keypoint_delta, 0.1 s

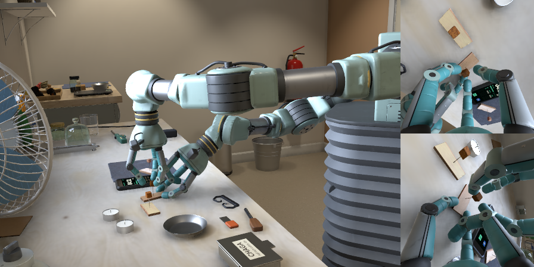R -121 383 1013, -77 57 -28, -56 -41 72, 29, tips 0 -28 148, -18 -10 95, -18 9 152. L -144 353 995, -1 100 0, -96 -1 -29, 27, tips 0 22 146, 19 -11 147, -19 -10 146. Camera 407, -1 23 97, 100 4 0

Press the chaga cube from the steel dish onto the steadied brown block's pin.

R500503500498498503503502497t501500500i500500500m498493499 L500481500505500501496499499t500500500i500500500m500500500
